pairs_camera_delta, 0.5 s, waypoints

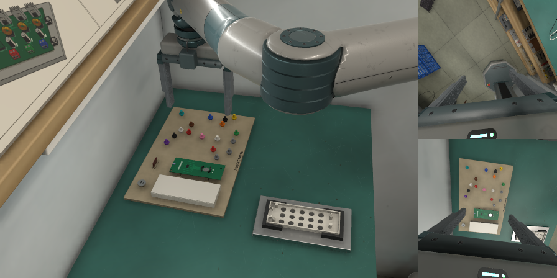R -23 -79 1029, 6 75 66, 95 15 -26, 128. L 612 223 405, 5 75 66, -76 -40 52, 128. Base. Camera 785, -5 -76 -65

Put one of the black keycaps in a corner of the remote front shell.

R: position x=-17 y=-41 z=+50 rotation rx=+0.1 ry=-1.9 rz=-0.8 | L: position x=+0 y=+0 z=+0
